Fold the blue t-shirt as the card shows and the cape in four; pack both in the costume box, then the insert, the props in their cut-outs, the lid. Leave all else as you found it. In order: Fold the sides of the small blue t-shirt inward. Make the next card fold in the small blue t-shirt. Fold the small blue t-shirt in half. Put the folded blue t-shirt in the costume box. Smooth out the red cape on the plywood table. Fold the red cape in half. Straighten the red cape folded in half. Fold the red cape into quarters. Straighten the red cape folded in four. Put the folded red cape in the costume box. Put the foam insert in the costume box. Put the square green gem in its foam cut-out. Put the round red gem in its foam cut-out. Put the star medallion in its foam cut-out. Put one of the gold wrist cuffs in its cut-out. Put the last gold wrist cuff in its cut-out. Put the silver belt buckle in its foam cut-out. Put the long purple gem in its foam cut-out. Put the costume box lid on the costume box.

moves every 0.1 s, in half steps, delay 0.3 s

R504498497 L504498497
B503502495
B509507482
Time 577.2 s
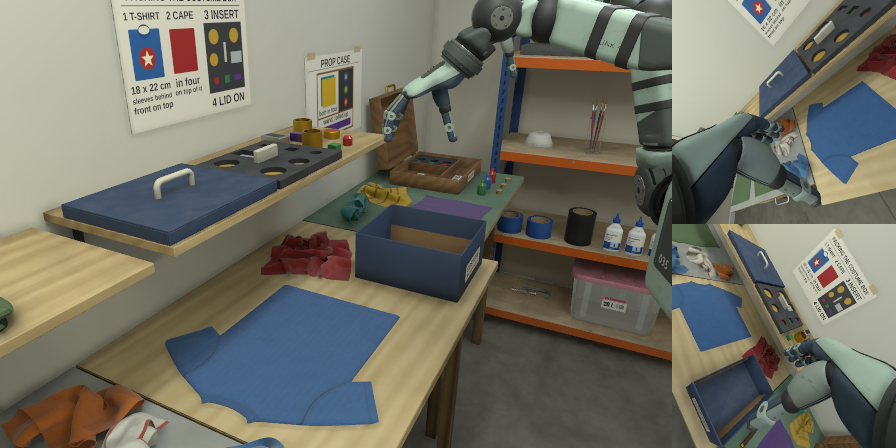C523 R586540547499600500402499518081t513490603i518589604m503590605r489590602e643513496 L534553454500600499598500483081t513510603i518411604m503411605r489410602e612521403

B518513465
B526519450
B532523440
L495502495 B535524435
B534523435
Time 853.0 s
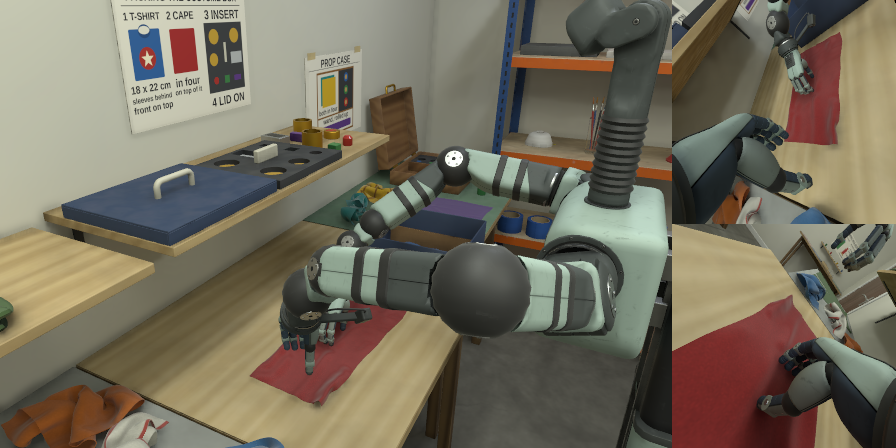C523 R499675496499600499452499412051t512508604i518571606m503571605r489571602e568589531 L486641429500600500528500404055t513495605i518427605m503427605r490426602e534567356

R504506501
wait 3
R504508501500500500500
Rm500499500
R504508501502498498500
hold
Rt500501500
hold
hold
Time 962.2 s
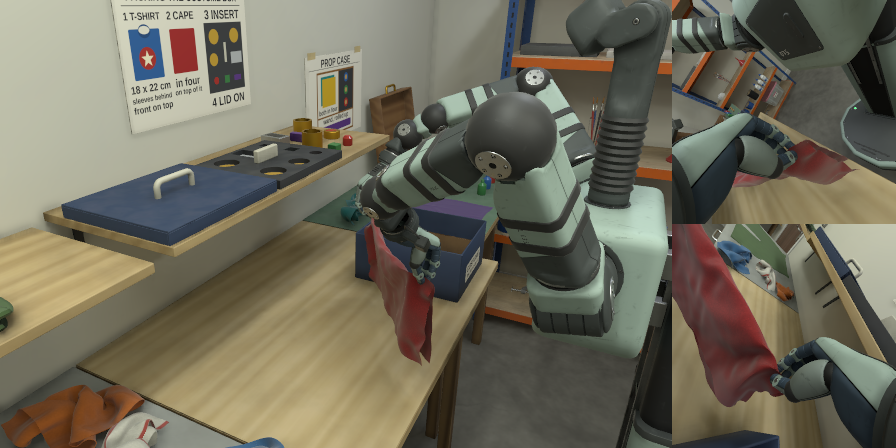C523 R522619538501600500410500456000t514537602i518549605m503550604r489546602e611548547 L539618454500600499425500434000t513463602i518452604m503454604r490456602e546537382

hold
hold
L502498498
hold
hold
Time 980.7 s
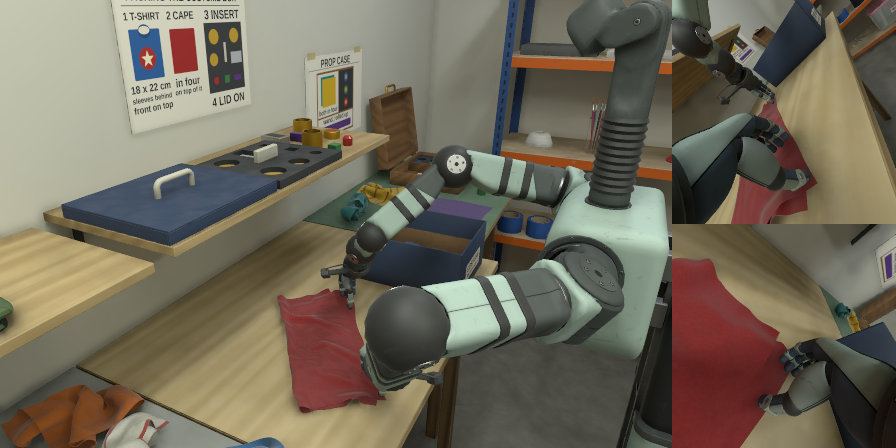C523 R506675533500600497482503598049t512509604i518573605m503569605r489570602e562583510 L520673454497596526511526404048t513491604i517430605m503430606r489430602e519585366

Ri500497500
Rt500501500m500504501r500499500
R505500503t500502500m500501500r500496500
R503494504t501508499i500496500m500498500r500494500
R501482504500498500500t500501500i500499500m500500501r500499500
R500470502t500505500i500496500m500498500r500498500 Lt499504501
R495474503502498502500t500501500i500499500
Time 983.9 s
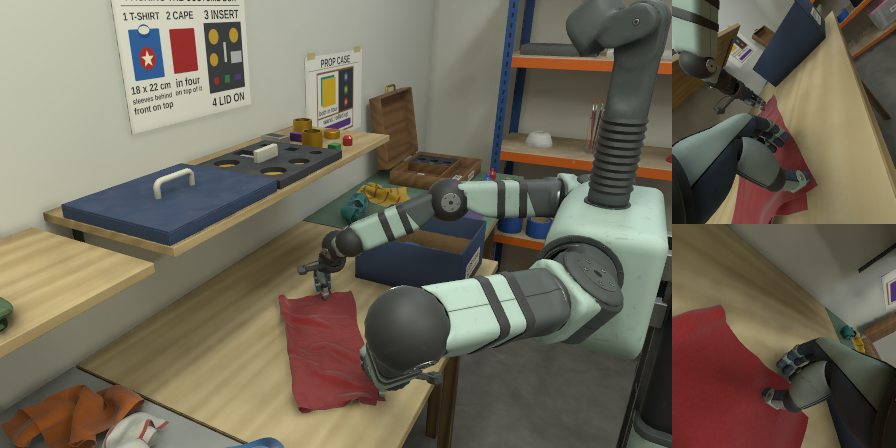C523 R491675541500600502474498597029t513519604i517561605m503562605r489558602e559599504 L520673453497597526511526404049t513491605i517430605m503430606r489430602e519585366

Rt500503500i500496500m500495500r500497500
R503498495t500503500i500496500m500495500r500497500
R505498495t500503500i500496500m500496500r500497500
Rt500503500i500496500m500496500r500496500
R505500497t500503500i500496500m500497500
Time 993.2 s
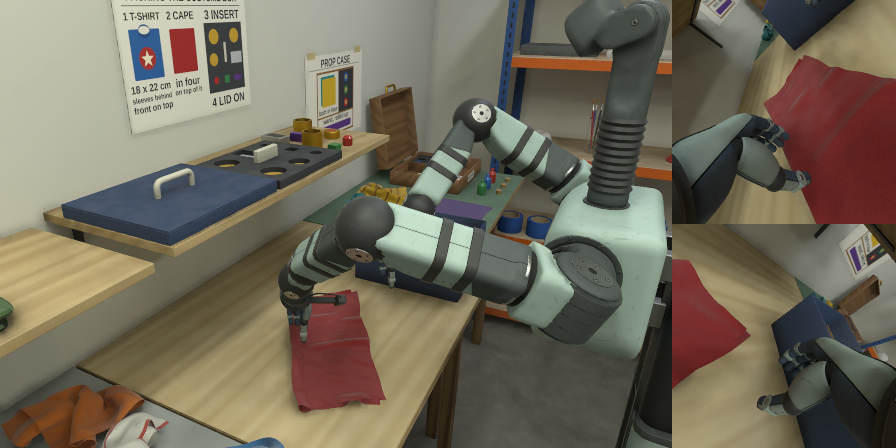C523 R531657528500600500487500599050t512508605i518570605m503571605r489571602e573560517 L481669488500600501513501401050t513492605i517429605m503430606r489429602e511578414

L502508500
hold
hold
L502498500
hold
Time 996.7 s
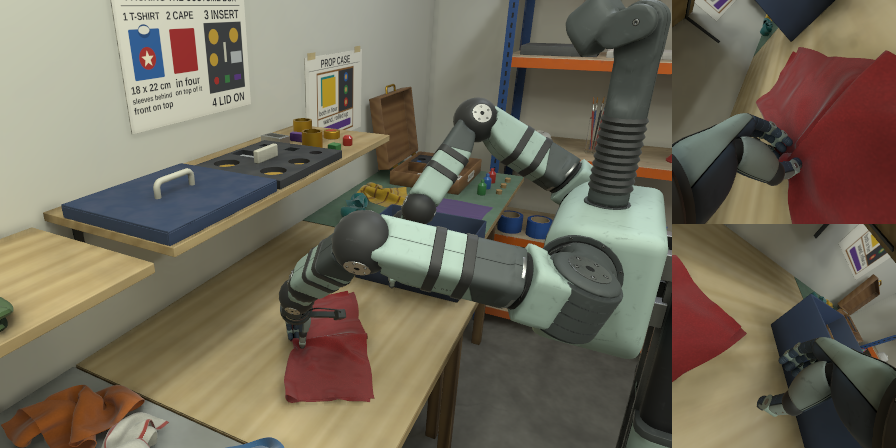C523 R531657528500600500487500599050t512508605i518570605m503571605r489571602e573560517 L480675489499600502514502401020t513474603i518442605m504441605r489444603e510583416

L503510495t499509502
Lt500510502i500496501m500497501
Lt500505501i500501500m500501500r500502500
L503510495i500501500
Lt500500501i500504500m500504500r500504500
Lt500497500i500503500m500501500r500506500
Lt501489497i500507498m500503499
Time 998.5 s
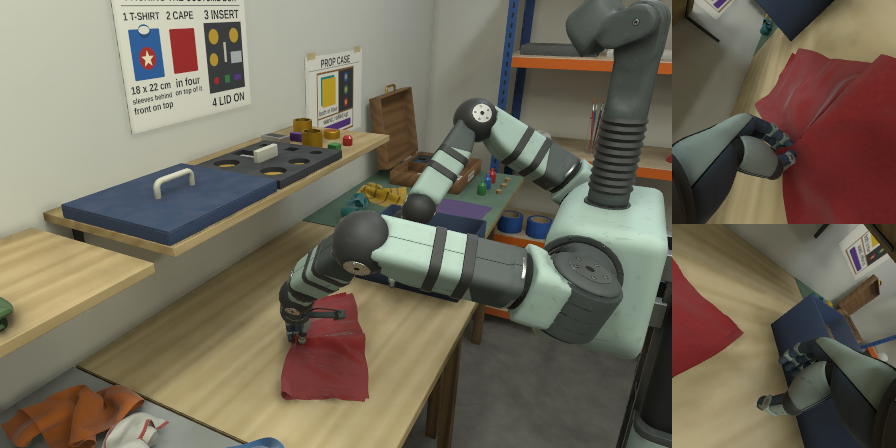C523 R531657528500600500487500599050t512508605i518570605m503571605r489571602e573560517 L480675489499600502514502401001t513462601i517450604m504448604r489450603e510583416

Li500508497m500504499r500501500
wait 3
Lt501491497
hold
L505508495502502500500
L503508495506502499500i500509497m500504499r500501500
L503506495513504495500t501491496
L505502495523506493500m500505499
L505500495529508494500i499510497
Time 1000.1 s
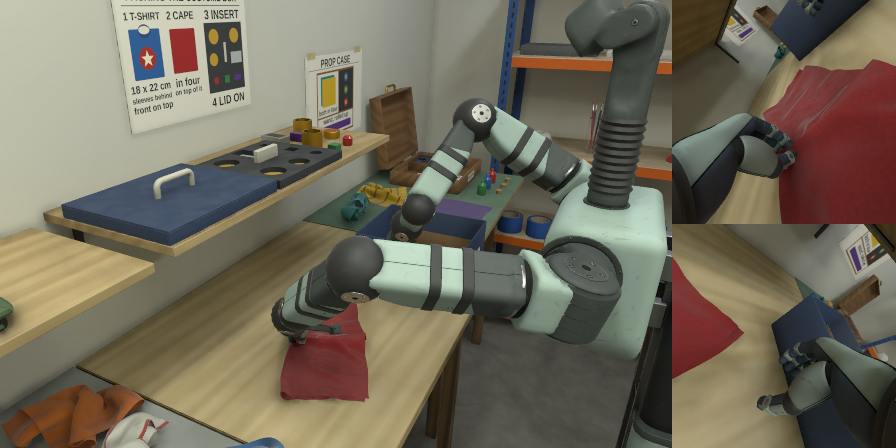C523 R531657528500600500487500599050t512508605i518570605m503571605r489571602e573560517 L480675488505596526508526404000t513462601i517450605m503451604r490453603e508592404

L502496500512504500500m500504498r500502500
hold
Li500511496
hold
hold
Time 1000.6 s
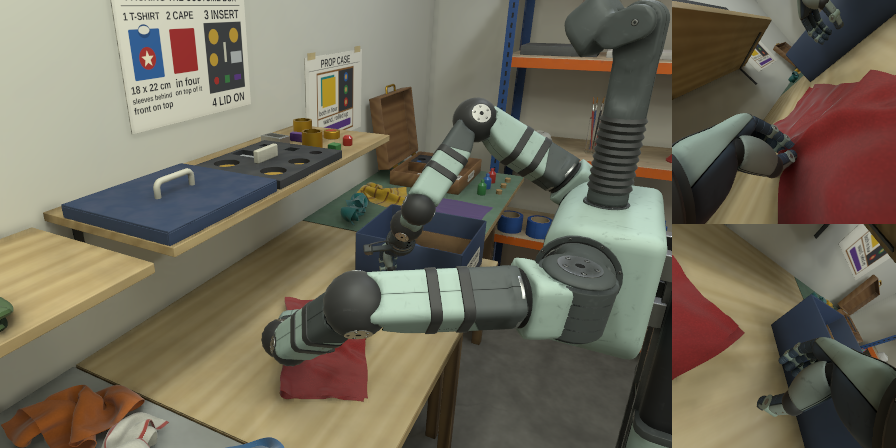C523 R531657528500600500487500599050t512508605i518570605m503571605r489571602e573560517 L480674488510590543505543410000t513462602i517451605m503452605r490455603e507599401

hold
Lt501488495
hold
L504498501
L505498503 B500502500
L506498507 B500504500
L508500511 B500506500
L511500512 B500507500
L511498516 B500509500
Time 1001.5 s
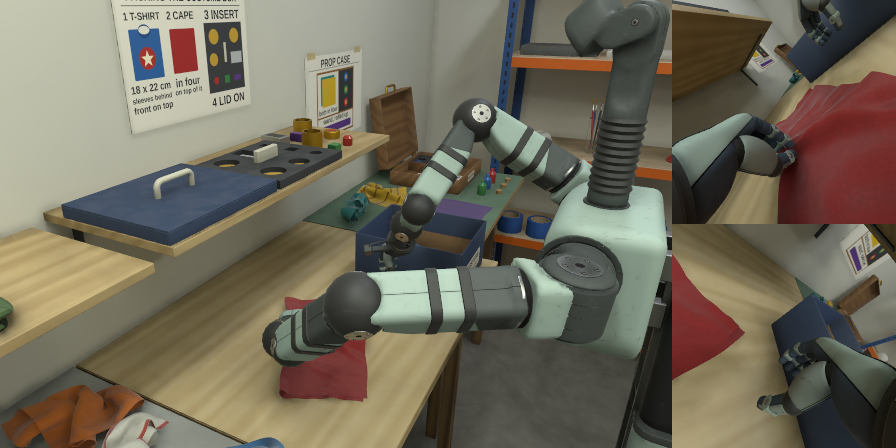C523 R531657527500600500487500599050t512508605i518570605m503571605r489571602e573560516 L481673488510589544505543410000t514462602i518451605m503452604r490456603e507599400

L512498520m501504499 B500511500
L515498522 B500512500
L515498523 B500513500
L516498527t501488495i499512496 B500514500
L518498527 B500515500
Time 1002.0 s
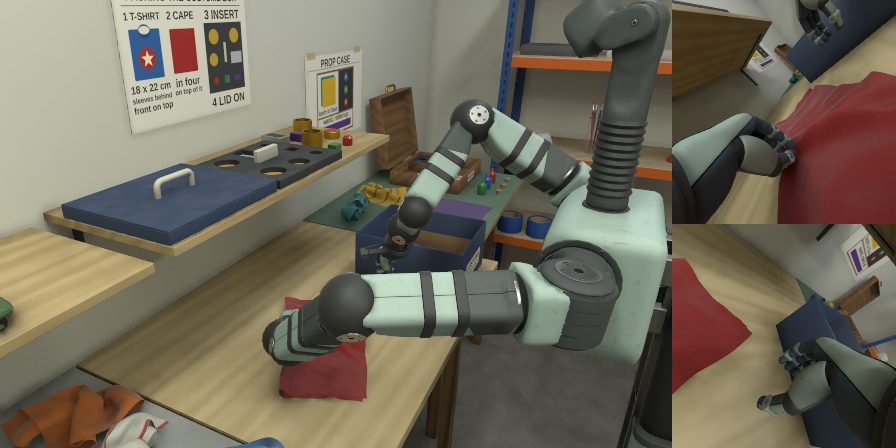C523 R528657523500600500487500599050t512508605i518570605m503571605r489571602e570560512 L481674488510589544505543410000t514462602i518451605m503452605r490456603e504599399

L518498527m500505498r500501500 B500515500
L520498529t501487494 B500516500
L518500529i499512495 B500516500
L518498529 B500516499
L518498527 B500516499
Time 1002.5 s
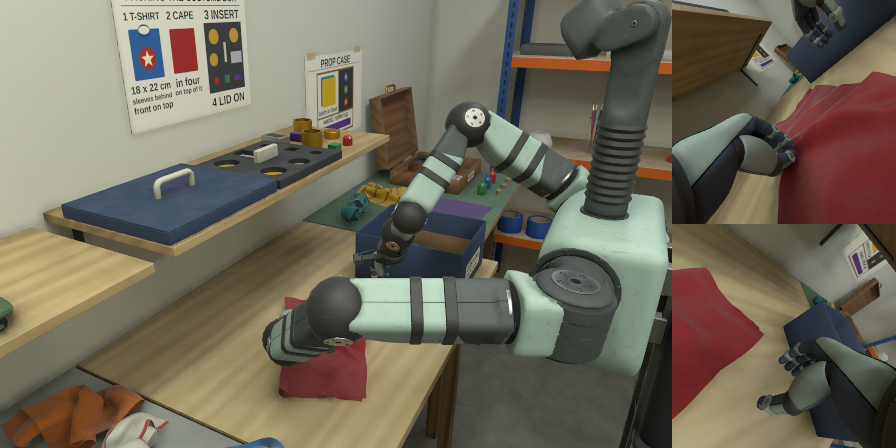C523 R525657516500600500487500599050t512508605i518570605m503571605r489571602e567560506 L481674489510589544505543410000t514462602i518451606m503452605r490456603e501599397

L518498527 B500515500
L517498525 B500514500
L515498523 B500513500
L515498522 B500512500
L514500520 B500511500
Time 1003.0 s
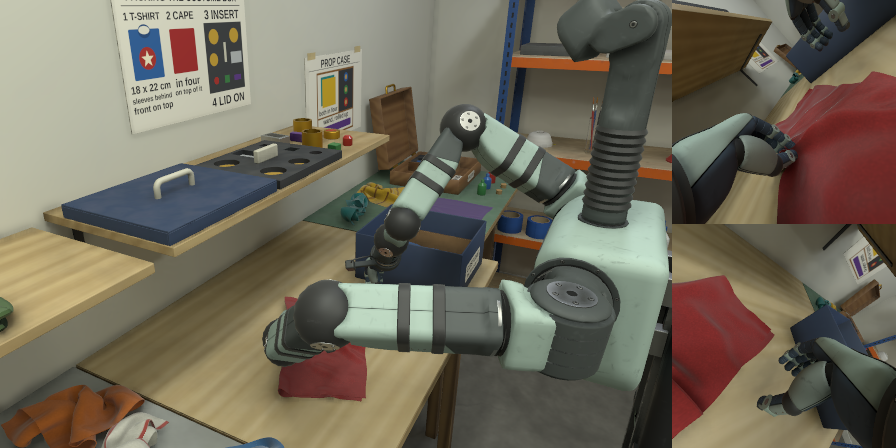C523 R520657508500600500487500599050t512508605i518570605m503571605r489571602e562560497 L481674489510589544505543410000t514462602i518451606m503452605r490457603e497599395

L512498518 B500510500
L509498513 B500508500
L508498509 B500506500
L508498509 B500504500
hold
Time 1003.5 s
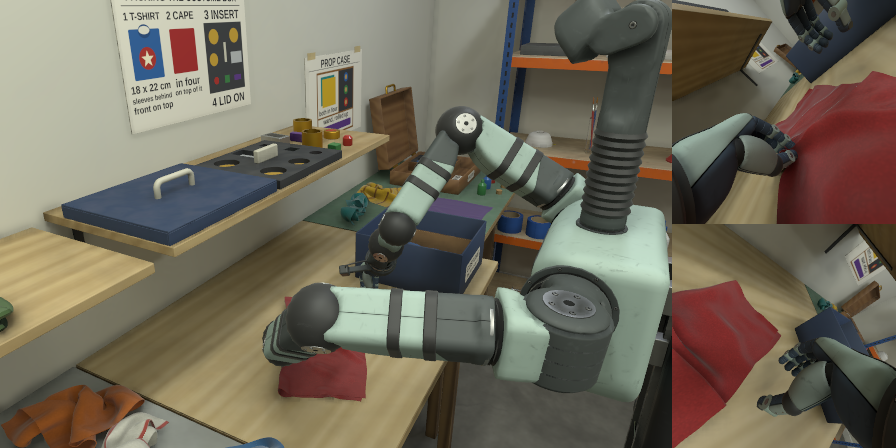C523 R517657503500600500487500599050t512508605i518570605m503571605r489571602e559560492 L481674489510589544505543410000t514462602i518451606m503452605r490457603e495600393

hold
hold
R496502493
R490508482500500502500
R484518471499502506500
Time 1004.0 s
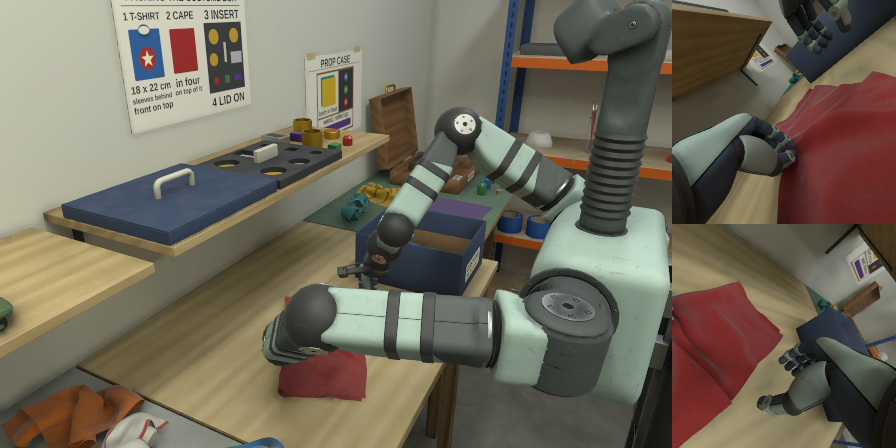C523 R517657503500600500487500599050t512508605i518570605m503571605r489571602e559560491 L481674489510589544505543410000t514462602i518451606m503452605r490457603e495600393

R479526466500504508500
R479532467500502508500
R482536473499502506500
R487540478499502504500
R491544484501502504500
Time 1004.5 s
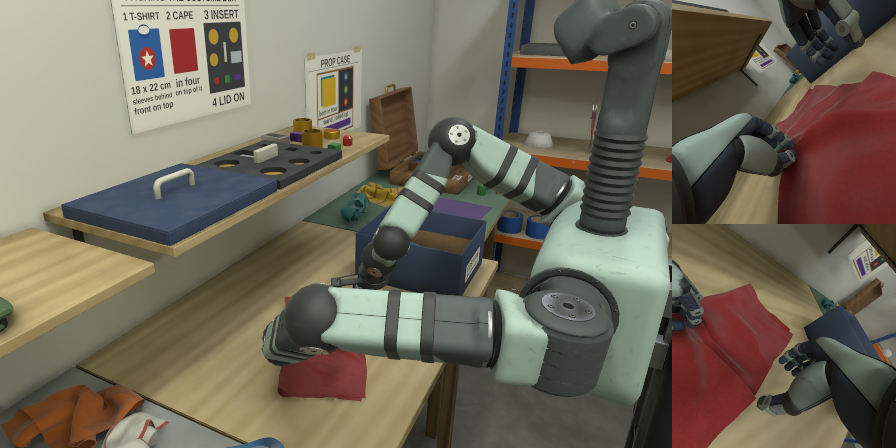C523 R512662496496600500489500599050t512508605i518570605m503571605r489571602e555564487 L481674489510589544505543410000t514462602i518451606m503452605r490457603e495600393

R494536491502502502500
R499526494502502500500
R502512498
hold
hold
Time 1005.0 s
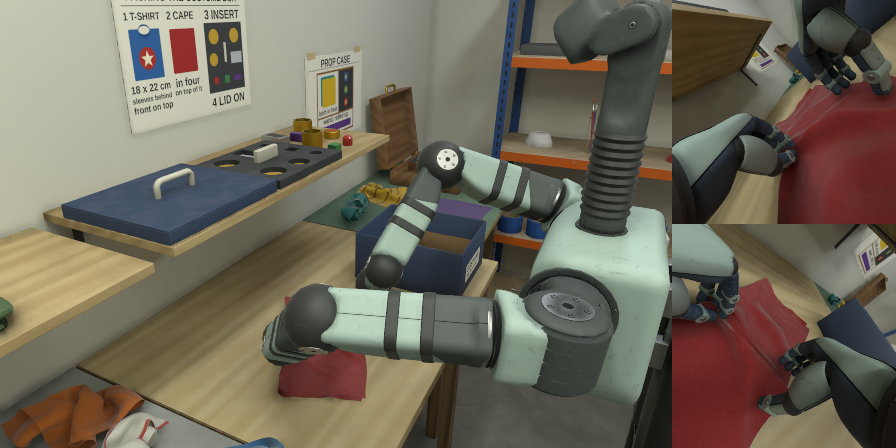C523 R508672492493600501490499600050t512508605i518570605m503571605r489571602e550574482 L481674489510589544505543410000t514462602i518451606m503452605r490457603e495600393

R502500502
R502502502
R502506502
R502506500
R502506500
R502506500
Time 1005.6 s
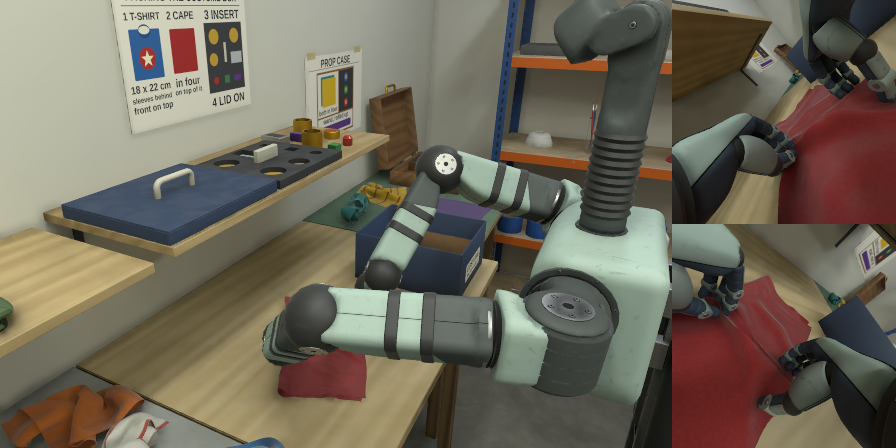C523 R508674492493600501491498600050t512508605i518570605m503571605r489571602e549575481 L481674489510589544505543410000t514462602i518451606m503452605r490457603e495600393

R504508499
hold
R502508500m501500500
Rt501500499
hold
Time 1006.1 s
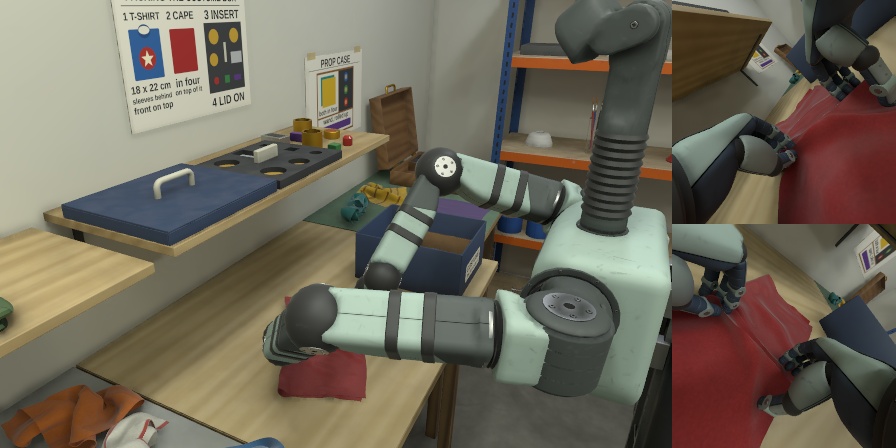C523 R508675492493600501491498600050t512508605i518570605m503570605r489571602e549577480 L481673489510589544505543410000t514462602i518451606m503452605r490457603e495600393

Rt501501500m500501501
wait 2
R504506499t501502500
hold
Ri500499500m500500501r500497500
Rt501510500i500495500m500497500r500494500
Rt501517498i500491499m500495499
Rt501521497i500489499m500493499r500496500
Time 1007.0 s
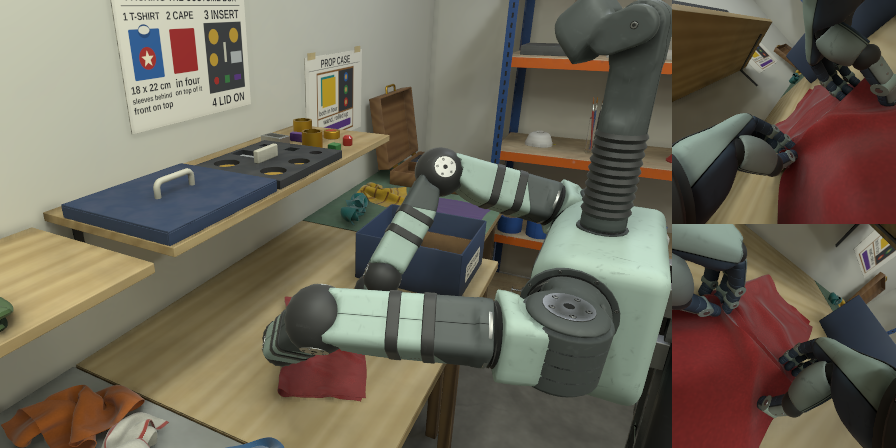C523 R508675492493600501491498600050t512508604i518570605m504570605r489570602e549577480 L481674489510589544505543410000t514462602i518451606m503452605r490457603e495600393

Rt501519496i500489498m500492499r500496500
Rt500509498i500494499m500494500r500494500
Rt500500501i500497500m500495501r500493500
R504506497t499496502i500500501r500494500
Rt500495502i500501501r500496500
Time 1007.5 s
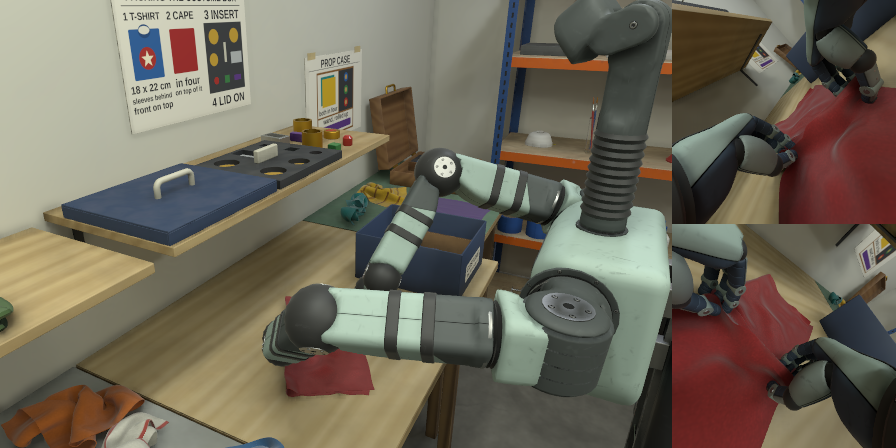C523 R508675492493600501491498600017t514530601i517557604m504562603r489562602e549577481 L481674489510589544505543410000t514462602i518451606m503452605r490457603e495600393

Rt500496501m500498501r500496500
R502508498t500496501m500499501r500498500
Rt500493501i500504500m500501501r500503500
Rt500490502i500506501m500504502r500508500
R503506495t500489502i500507501m500505502r500509500
Rt499489502m500506502
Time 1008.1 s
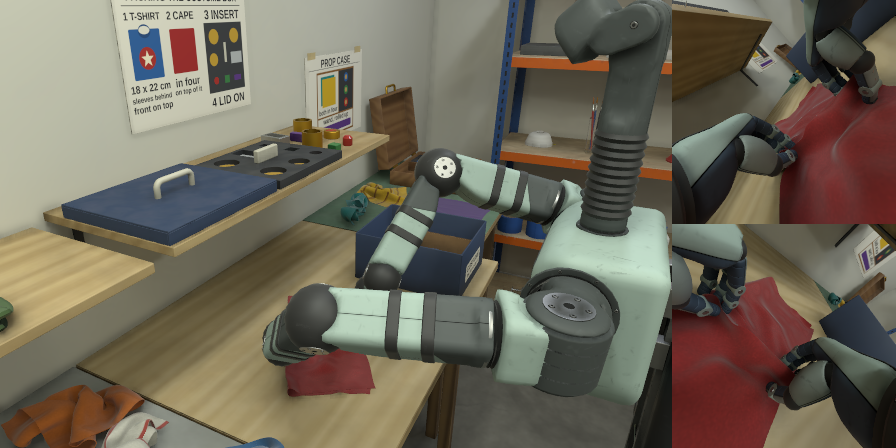C523 R508675492493600502491497600020t513526603i517557605m504559604r489555602e549577480 L481673489510589544505543410000t514462602i518451606m503452605r490457603e495600393

Rt499490501
Rt499490501m500506501
Rt499491500
R504508499t500492500
Rt500493500m499504501
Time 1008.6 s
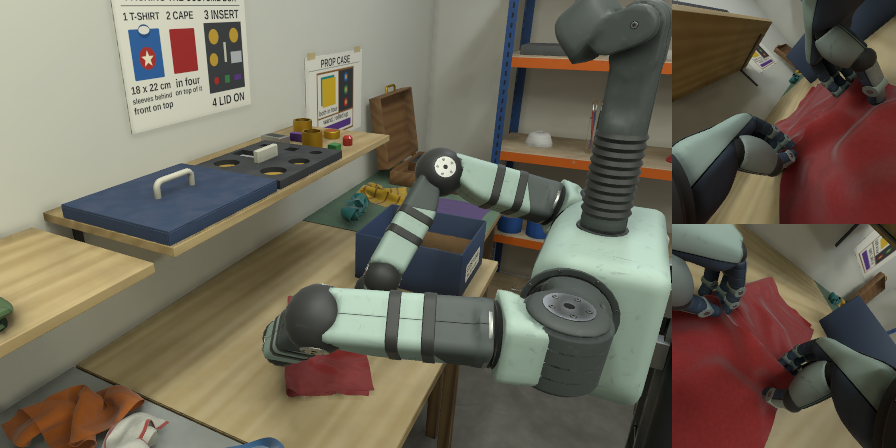C523 R508675492493600501491498600034t513517604i518564606m504562605r489564602e549577481 L481674489510589544505543410000t514462602i518451606m503452605r490457603e495600393

R504506499t500499501i500499500m500502501r500497500
Rt501509499i500495499m500499500r500494500
Rt501517497i500491498m500497499
Rt502522495i500489497m500495499
Rt501517496i500491498m500494500r500497500
R504506497t501511497i500493499m500494500r500497500
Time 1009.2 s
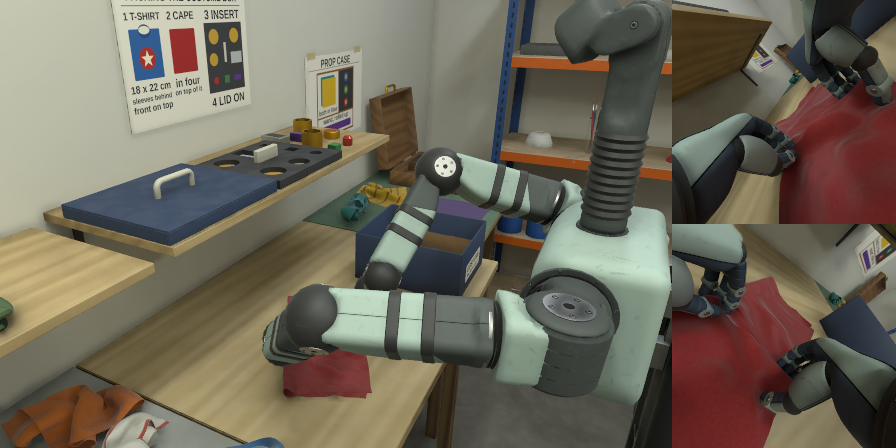C523 R508675492493600501491498600034t513516604i517561605m504564605r489561602e549577481 L481674489510589544505543410000t514462602i518451606m503452605r490457603e495600393

R504506497t500504499m500495500r500496500
Rt500498502i500498501m500497501r500496500
Rt500499501i500498500r500496500
R502508498t499497502i500499501m500498501r500497500
Rt500504499i500497499m500497500r500497500
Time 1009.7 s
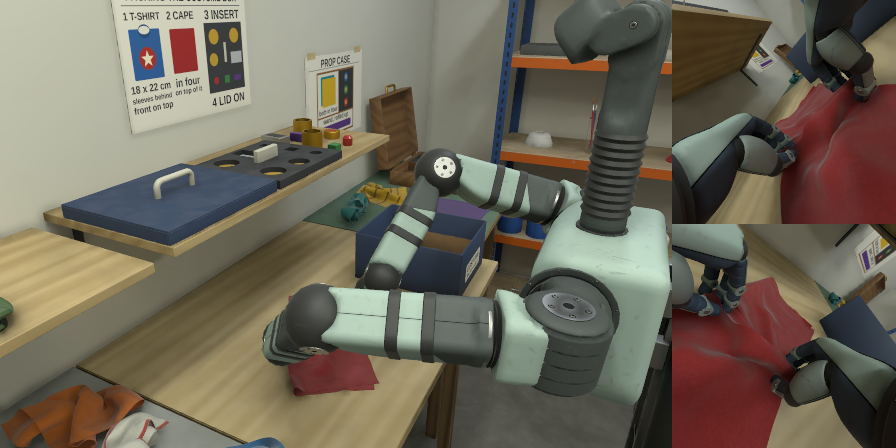C523 R508675492493600502491498600006t514535600i518551603m504557603r489556602e549577480 L481673489510589544505543410000t514462602i518451606m503452605r490457603e495600393

Rt500503499i500498500
Rt501509497i500495499m500496500r500498500
Rt501510497i500494499m500496500
Rr500499500
R503508495t500510496i499493498m500495499r500498500
Rt500511496
Rm500495499r500498500
R505506497i500492497r500498500
Rm501494499
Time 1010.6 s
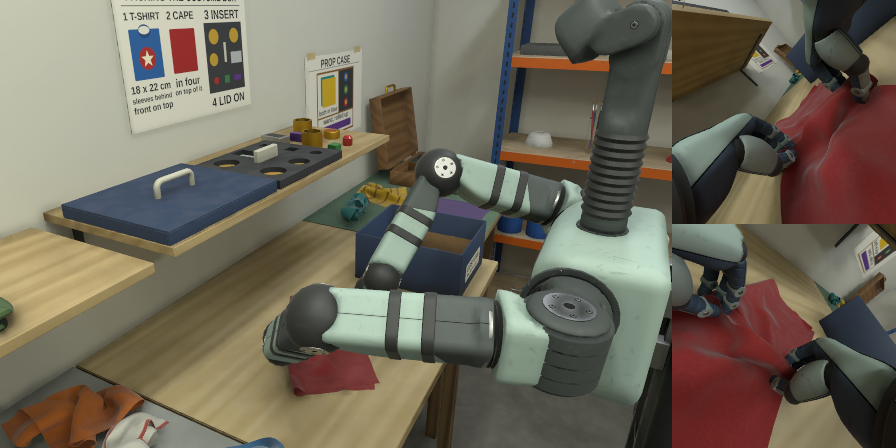C523 R508675492493600502491497600003t514535602i517548604m503552604r489548602e549577480 L481673489510589544505543410000t514462602i518451606m503452605r490457603e495600393

R504508497t501511495
Rr500499500
Ri499491497
Rt500512495
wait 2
R504506497m500494498r500499500 L502498502
R504504497 L502496502
R504502497 L502492500
R504496497498498500500 L502488500502498500500
R504490497i500491497 L504484499
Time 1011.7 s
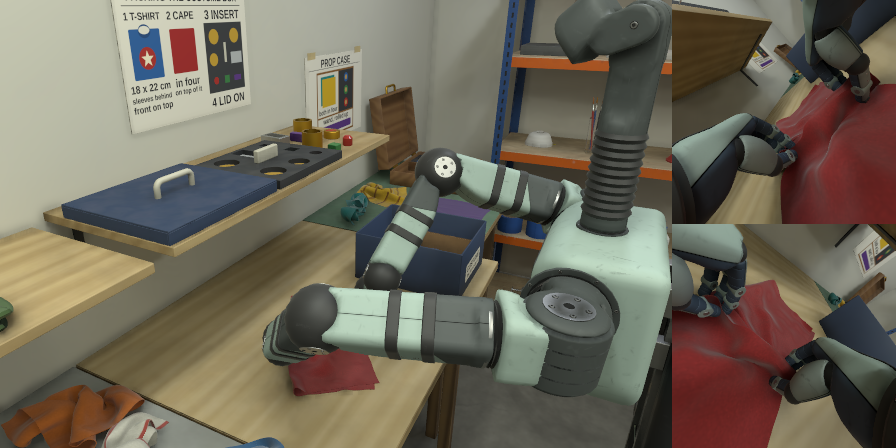C523 R508675492493600502491498600003t514534602i517547604m503551605r489545602e549577480 L481673489510589544505543410000t514462602i518451606m503452605r490457603e495599393

R504484499498496500500t501513495 L504480499
R504480499m500496499 L504478499500498502500
R504474501498496500500i500490496r500499500 L504472499502496502500
R504468501m500496499 L504466499
R504460499500496500500t501513494i499489496 L502458500502498502500
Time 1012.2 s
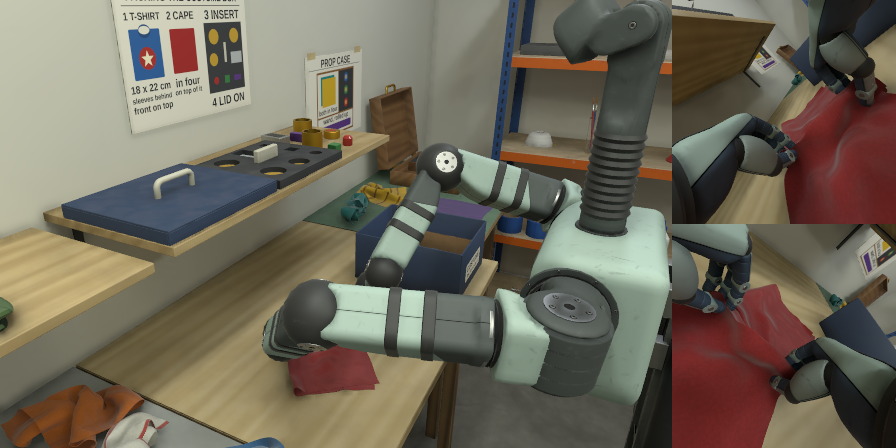C523 R508672491493600500488499599000t514535602i518548605m504548604r489545602e550574481 L481669489509589545506544411000t514462602i518451606m503452605r490457603e494596392

R504454497500496500500r500499500 L504450497502498502500
R504446497500496500500 L505444495502498502500
R504440497500494500500 L505438495502498502500
R504438499 L505436493503498504500
R504438499500496500500 L505434493503498504500
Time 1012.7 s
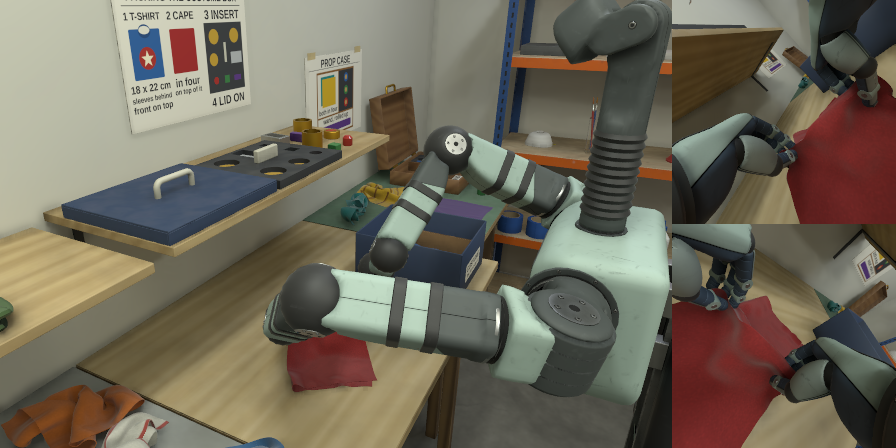C523 R509661491493600499485499599000t514535602i517547605m503548604r489544602e554565483 L481657488507588547507546412000t514462602i518451606m503452605r490457603e495588388

R506438499502494500500 L505434493502496502500
R506438499502490502500 L505436493504494501500e507470474
R504440499504486501500 L506440491504492501500e507474472
R504440499504484501500 L508440488504490501500
R506440501504484501500 L510438488504488501500
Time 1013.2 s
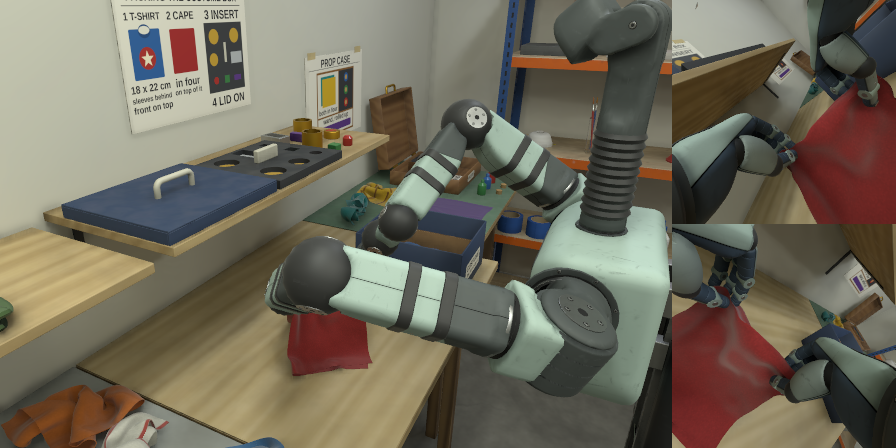C523 R509644490492600500479498598000t514535602i517547605m503548604r489544602e562553483 L482640486503587550510549414000t514462602i518451606m503452605r490457603e497576381

R507440503505482503500 L512440487504488501500
R507440503507482503500 L511440485506488501500
R505442503507482503500 L511442485506486501500
R503444504505478503500 L511444485505482503500
R503442505505472503500 L513444485507478505500
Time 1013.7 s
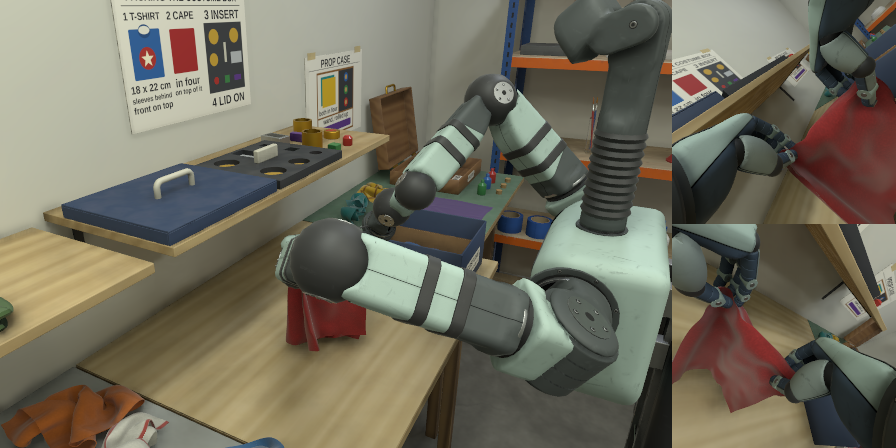C523 R510627491490599504463493593000t514535602i517547605m503548604r489543602e572542484 L484623483497584554518553418000t514462602i518451606m503452605r490457603e500567373

R504442507507468505500e547478531 L515442483507474505500
R502444508506468507500 L517444482507474503500
R500446510505468505500 L517446484507474503500
R500450508507468505500 L517450484507474503500
R499452506506470507500 L519452484507474503500
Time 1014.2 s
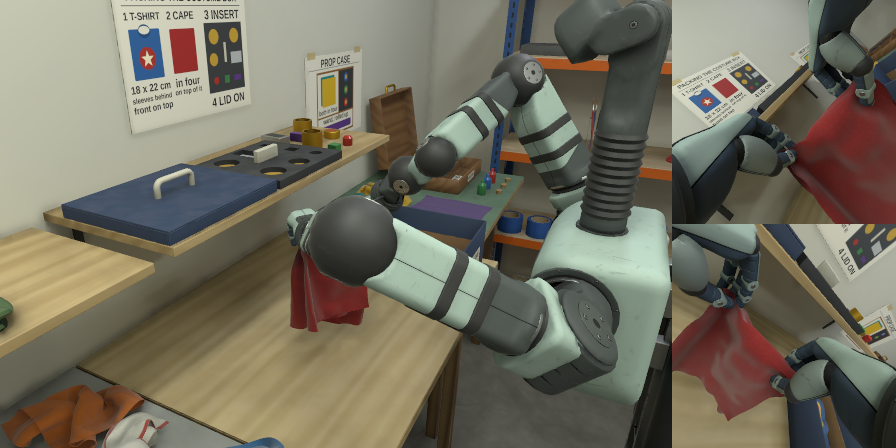C523 R510612492485599506441486579000t514535602i517547605m503548604r489543602e585535490 L486608478483580557533559427000t514462602i518451606m503452605r490457603e507558366

R499454506506470507500 L520456486505474505500e535458511
R499460506506470507500 L520460488505474505500e539456523
R499464504504472507500 L520464490505474505500e543452532
R499468504502476508500 L518468490503476505500
R498472502503478505500 L516472491503480504500
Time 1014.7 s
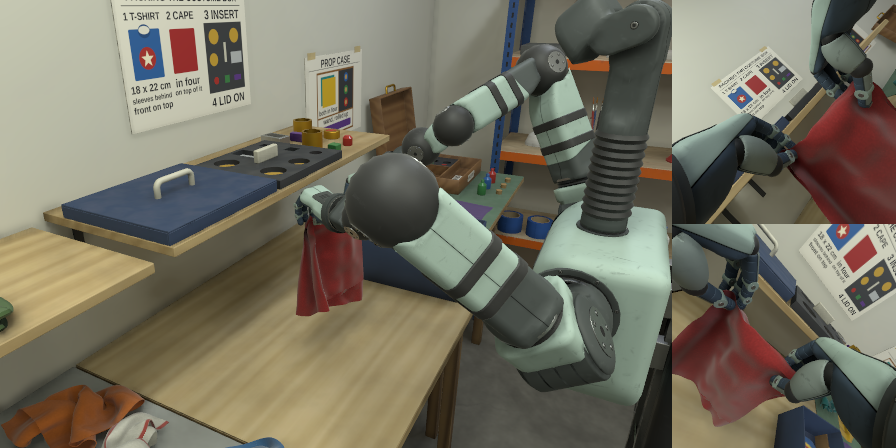C523 R509600493479598507423479560000t514535602i517547605m503548604r489543602e595533497 L489597474468576556547564439000t514462602i518451606m503452605r490457603e514549366

R500478502503480505500 L514476491503482504500
R500480500503484505500 L511480492503484504500
R500484500501486504500 L511484494502488502500
R498488500500490502500 L509490494502490502500e517490521
R500492500500492502500 L507492494502492502500e504498518
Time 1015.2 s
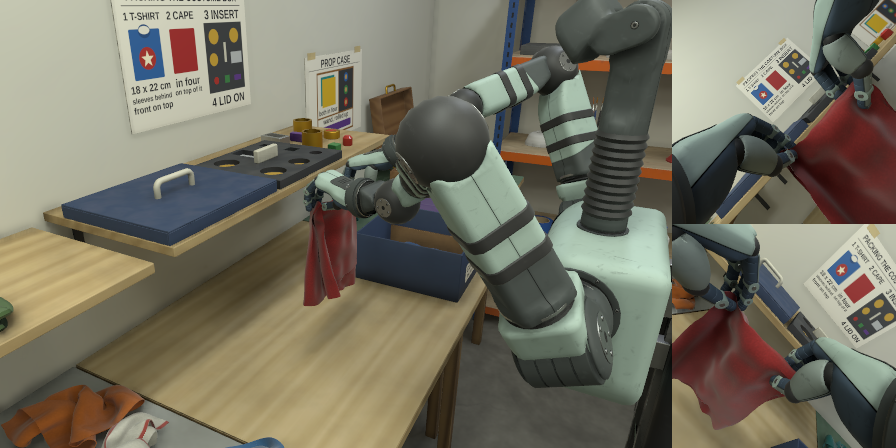C523 R508593495472596504413473540000t514535602i517547605m503548604r489543602e605535506 L493589471453573551555569452000t513462602i518451606m503452605r490457603e529535376

Le496502511
R502498498 L504498497500498500500e493504507
R502498498502498500500 Le495504505
R502498498
hold
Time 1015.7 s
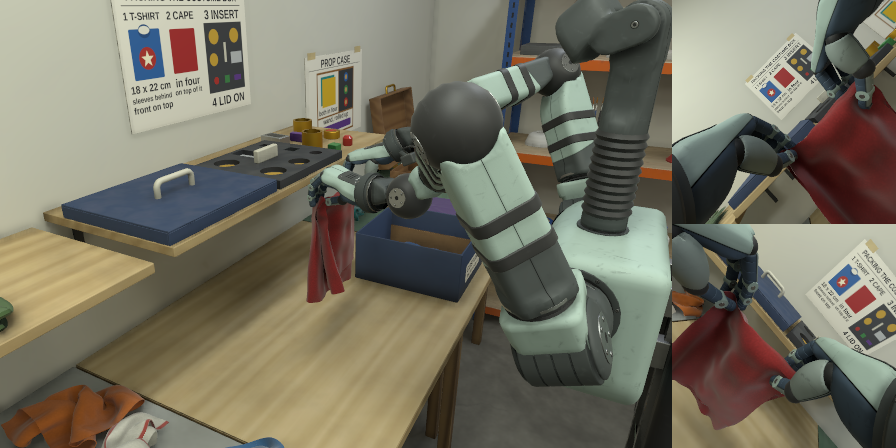C523 R508591495470595503411471535000t514535602i517547605m503548604r489543602e606536509 L494587470450572549557570457000t513462602i518451606m503452605r490457603e531534379

hold
hold
hold
R501498496 L502498498
L501498496
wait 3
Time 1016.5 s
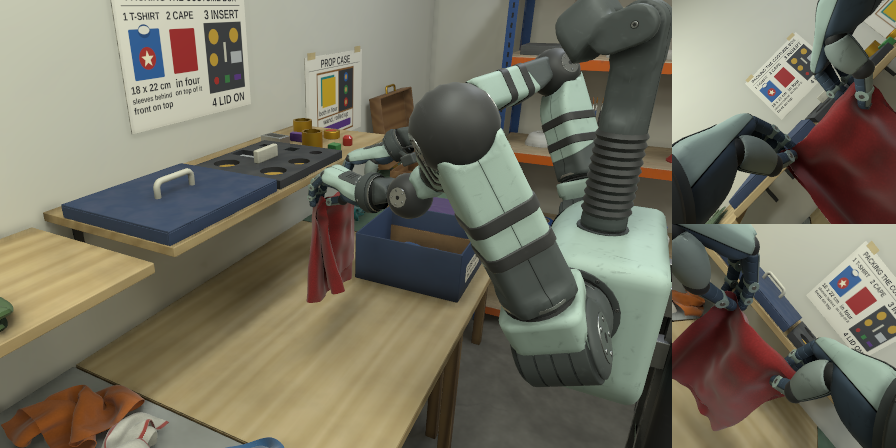C523 R507591495470595503410471534000t514535602i517547605m503548604r489543602e606535508 L494587470450572549558569457000t513462602i518451606m503452605r490457603e530534379

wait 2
B499496500
B497489500
B495480500
B493471499
B492463499
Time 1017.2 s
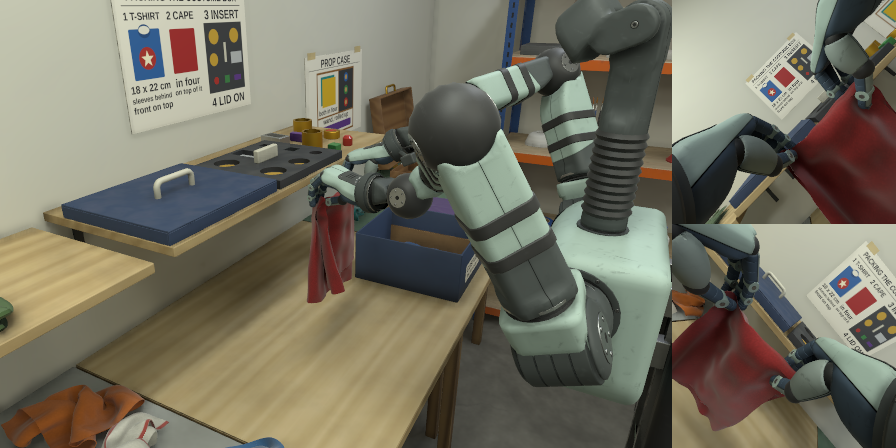C523 R508591495471596503410471534000t514535602i517547605m503548604r489543602e608535510 L494587470450572549558569457000t513462602i518451606m503452605r490457603e532534381

L507498507 B490457499
R502500502 B489451500
B487446500
B486442499
B486439499
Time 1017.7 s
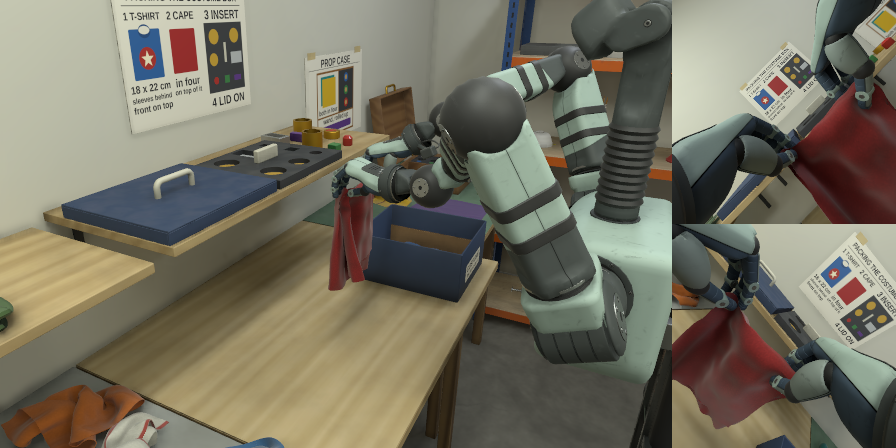C523 R521591510471596503411471534000t514535602i517547605m503548604r489543602e622535526 L508587486450572549557569457000t513462602i518451606m503452605r490457603e546534397

B485435499
B484434499
B485434499
B485435499
B485437499
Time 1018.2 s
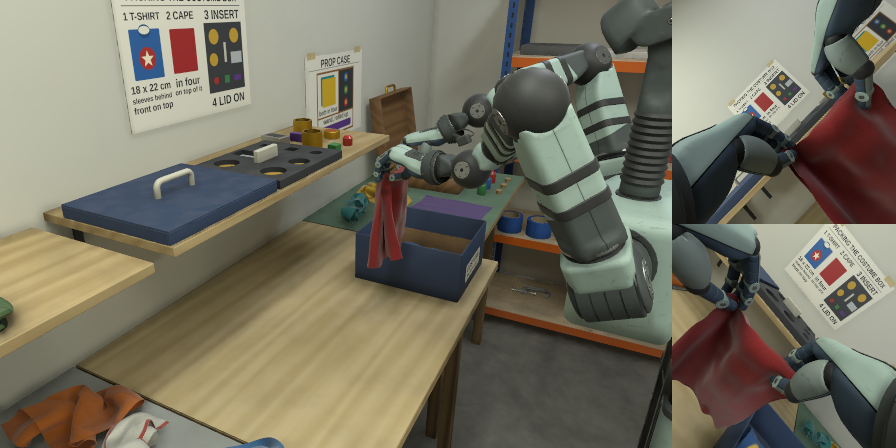C523 R545591535471596503411471534000t514535602i517547605m503548604r489543602e646535551 L531587511450572549557569457000t513462602i518451606m503452605r490457603e570534423

B486441499
B487445499
B488450499
B490456500
B492462500
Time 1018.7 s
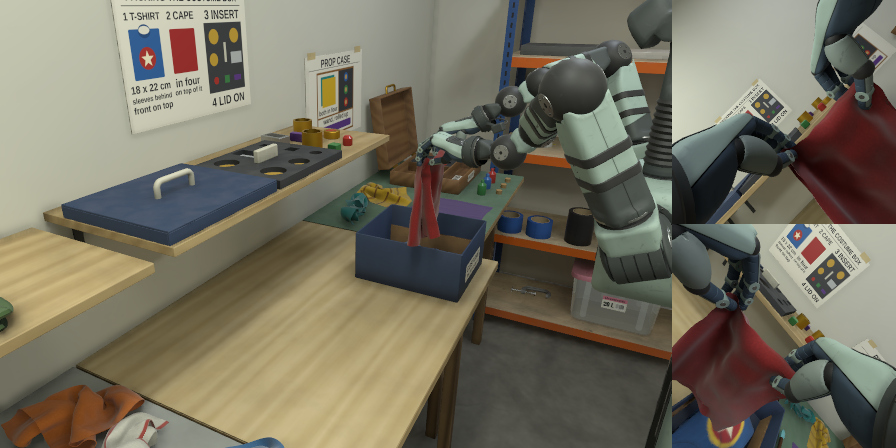C523 R569591562470595503411471535000t514535602i517547605m503548604r489543602e670535577 L556587538450572549557569456000t513462602i518451606m503452605r490457603e593534449

B493469499
B494478499
B496486500
hold
hold
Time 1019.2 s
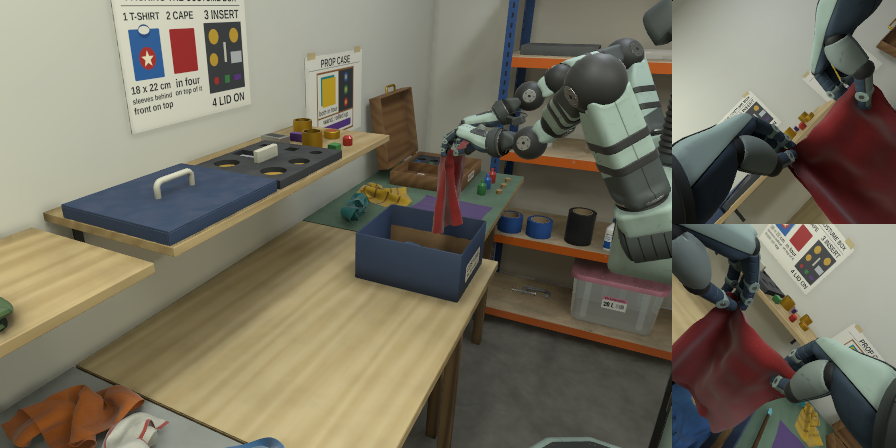C523 R584591579470595503411471535000t514535602i517547605m503548604r489543602e683535591 L571587554451572549557569456000t513462602i518451606m503452605r490457603e606534463

hold
hold
hold
hold
hold
